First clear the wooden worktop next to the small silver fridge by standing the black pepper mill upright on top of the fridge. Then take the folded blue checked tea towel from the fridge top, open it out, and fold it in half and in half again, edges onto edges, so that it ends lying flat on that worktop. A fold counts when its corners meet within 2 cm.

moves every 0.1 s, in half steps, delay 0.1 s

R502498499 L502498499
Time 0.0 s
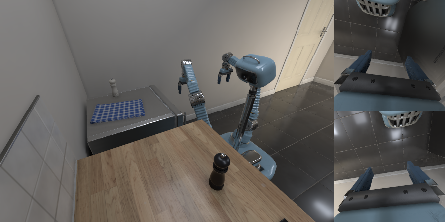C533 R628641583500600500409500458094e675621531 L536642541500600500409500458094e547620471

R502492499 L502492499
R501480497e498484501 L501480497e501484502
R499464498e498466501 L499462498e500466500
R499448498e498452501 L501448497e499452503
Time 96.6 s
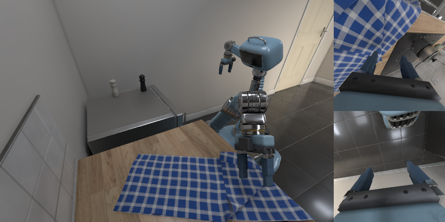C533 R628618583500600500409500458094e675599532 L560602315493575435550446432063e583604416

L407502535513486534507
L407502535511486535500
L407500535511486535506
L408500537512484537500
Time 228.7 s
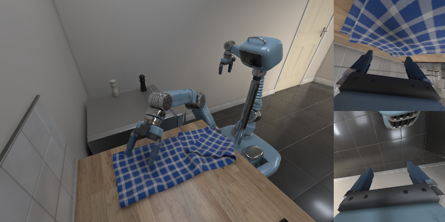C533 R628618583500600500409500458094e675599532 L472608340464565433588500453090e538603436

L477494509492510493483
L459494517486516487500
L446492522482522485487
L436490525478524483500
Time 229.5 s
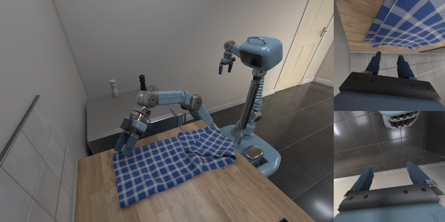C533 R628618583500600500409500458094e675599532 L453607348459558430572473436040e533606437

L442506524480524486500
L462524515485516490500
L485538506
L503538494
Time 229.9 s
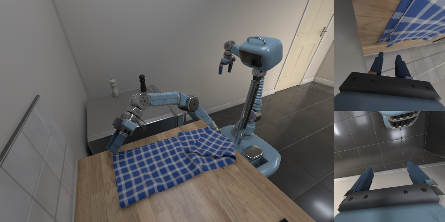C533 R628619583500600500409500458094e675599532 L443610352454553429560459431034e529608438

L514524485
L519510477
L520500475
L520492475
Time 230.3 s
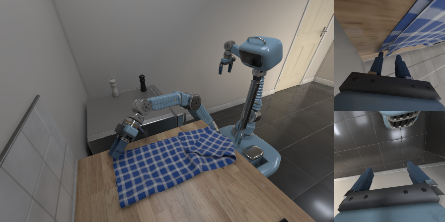C533 R628618583500600500409500458094e675599532 L445615349454553429560459431034e532606439

L516490479500500500488
L508494491
L499500503500500500485
L495502507
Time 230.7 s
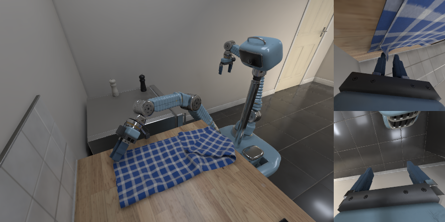C533 R628618583500600500409500458094e675599532 L447614346454553429559459431016e532606438

L494502510500500500489
L493504508
L493502508
L497500506
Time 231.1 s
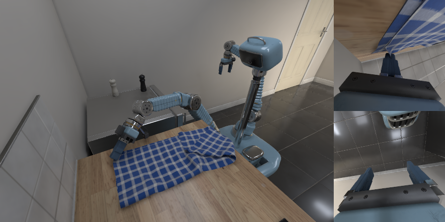C533 R628619583500600500409500458094e675599532 L445615348454553429559459431002e532606439

hold
hold
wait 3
L503494498
L504494500
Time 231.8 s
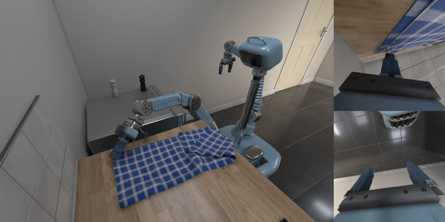C533 R628619583500600500409500458094e675599532 L445616349454553429559459431002e532606439

hold
hold
hold
L504480502499500503500
L505462504498502504500
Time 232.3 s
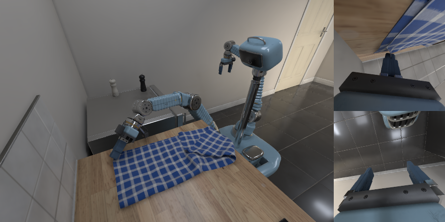C533 R628619583500600500409500458094e675599532 L445615349454553429559459431002e532606439

L507444508498502504500
L505446509498502504500
L498470513
L493502516
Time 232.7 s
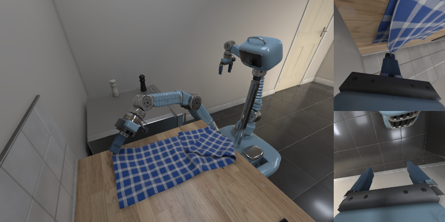C533 R628619583500600500409500458094e675599532 L446607350452551428559459431002e532606439

L490528515502500499500
L492538514503498498500
L493538511502498496500
L494532510502498496500
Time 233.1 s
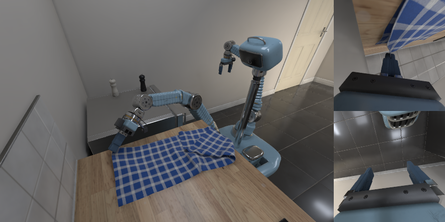C533 R628619583500600500409500458094e675599532 L444611353453552429560459431002e533605440

L499518505
hold
hold
L502496499
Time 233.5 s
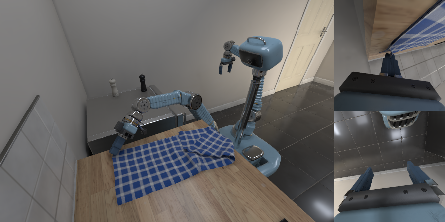C533 R628619583500600500409500458094e675599532 L443616355454553429559459431002e533605440

hold
hold
hold
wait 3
L499496503500500500510
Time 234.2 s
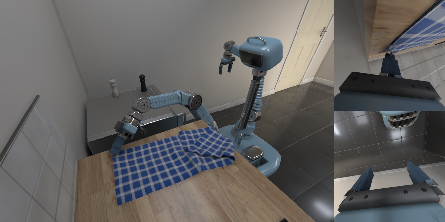C533 R628619583500600500409500458094e675599532 L443616355454553429559459431002e533605440

L495494507501500502522
L491492512
L492488514501500502508
L498476517504500502500
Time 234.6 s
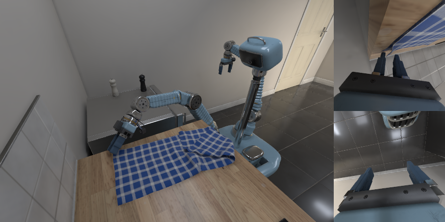C533 R628619583500600500409500458094e675599532 L441615356454553429560459431027e532605441

L511462519508498507504
L532450523514490513500
L551446524517484513500
L571454519519476512500
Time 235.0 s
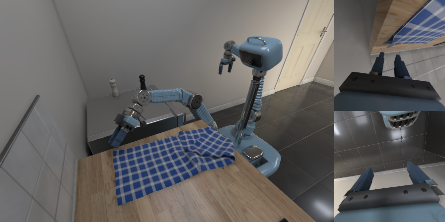C533 R628618583500600500409500458094e675599532 L444608360454555431564467431031e534604441

L586466513519470510504
L596474509520464507500
L596478509520464507500
L596480509517464506500
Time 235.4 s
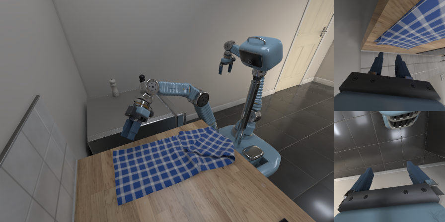C533 R628619583500600500409500458094e675599532 L460602363464561430579479442035e543600441

L597482508517462506503
L597488508517462506500
L595496508516462507500e539488507
L595504508513462506500e544486512
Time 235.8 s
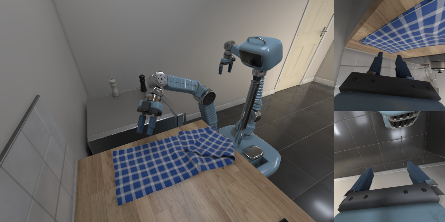C533 R628619583500600500409500458094e675599532 L478599365478568430591489461038e551597441

L592508507512460505500
L592512507510460506500
L592516507510460506500
L592516507510460506500
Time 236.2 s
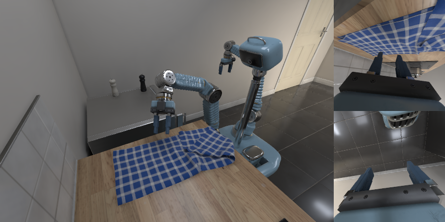C533 R628619583500600500409500458094e675599532 L495602367493572431599496485038e560595443

L590516508510462506500
L586514508509464504500
L580514507509466504500
L561510506508472502500
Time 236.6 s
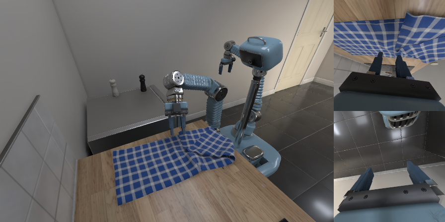C533 R628619583500600500409500458094e675599532 L512605368507576436599499510038e568594445

L543506503506480503500
L524502502
hold
hold
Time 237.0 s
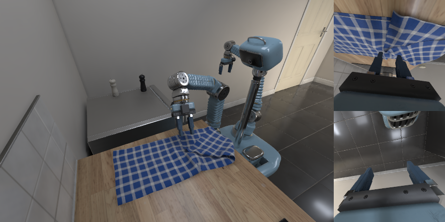C533 R628619583500600500409500458094e675599532 L520607369513579439598501522038e571593446

hold
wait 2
L499498498
hold
hold
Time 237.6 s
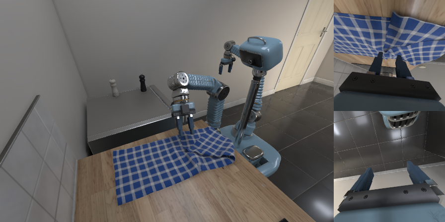C533 R628619583500600500409500458094e675599532 L519607369513579439598500521038e571593447

hold
L511514498
L518530499
L523544500
L521546500
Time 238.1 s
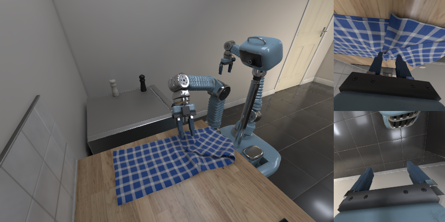C533 R628619583500600500409500458094e675599532 L521610369513578439598500521038e574593447

L513542499
L507532500
L503516501
L502504499500500500490
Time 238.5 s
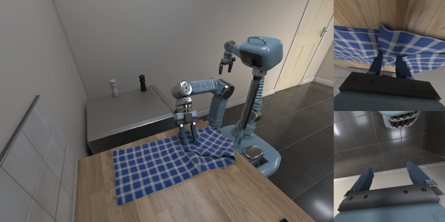C533 R628619583500600500409500458094e675599532 L523618369513578439598500521038e579593449

L503504498
L506504499502500499490
L509504499
L509504499502500499490
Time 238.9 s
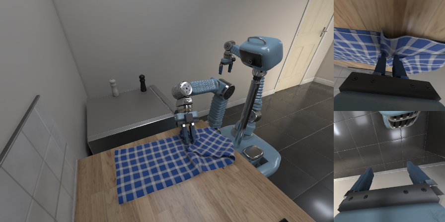C533 R628619583500600500409500458094e675599532 L524618369513578439598501521019e580593449

L509504499
L509504499502500499495
L512504500502498499495
L510504501
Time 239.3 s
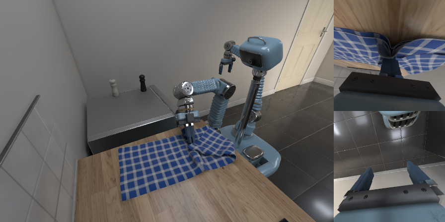C533 R628619583500600500409500458094e675599532 L525618370513578439598501521003e581593449

L507504500
hold
hold
L502504499
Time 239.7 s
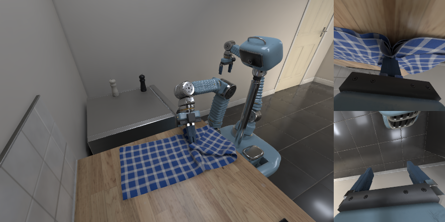C533 R628619583500600500409500458094e675599532 L527618370513578439598501522003e582593450

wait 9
L502500499502500499511
L502496499502500499527
L499490498
L500484500500500500507
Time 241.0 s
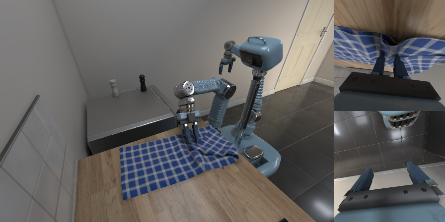C533 R628619583500600500409500458094e675599532 L527618370514578439598500522030e582593450

L494472506
L489464513500500500504
L484460516
L486464515
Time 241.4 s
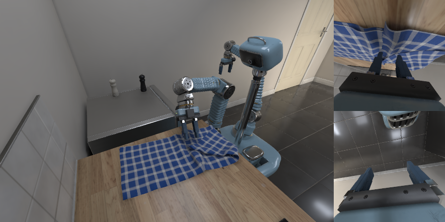C533 R628619583500600500409500458094e675599532 L525613372514578439598500522038e580593450

L490476510
L498488504
hold
hold
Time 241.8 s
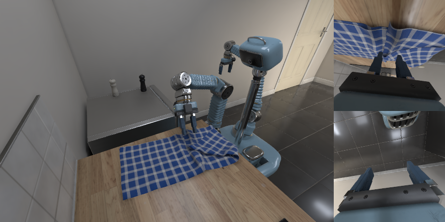C533 R628619583500600500409500458094e675599532 L523609374514578439598500522038e577593449

L501498497
L501498495
L503498477501498502500
L505496458501496502500
L508496433500492500500
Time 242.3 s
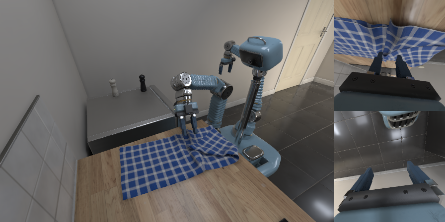C533 R628619583500600500409500458094e675599532 L524609371514578440597501523038e577593449

L510498422500490500500
L509512435500492500500
L505526458
L503532482
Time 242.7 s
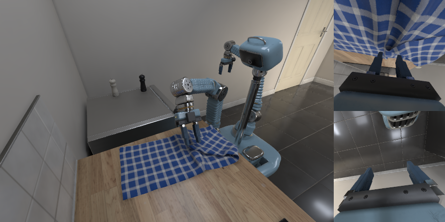C533 R628618583500600500409500458094e675599532 L525610359517579441596500528038e569594445

L503528494
L502516499
hold
hold
